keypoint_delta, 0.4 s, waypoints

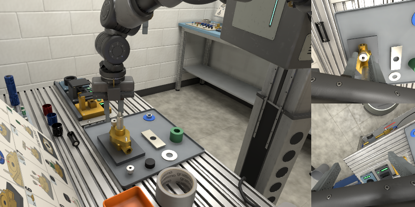R -48 196 1011, 0 100 0, 29 0 -96, 110. L -100 374 591, 0 100 0, 98 0 22, 25. Base. Camera 1325, 3 48 88, 100 -6 0

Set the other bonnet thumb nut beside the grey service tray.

R500500500 L501510499475500484525500515 B500500500
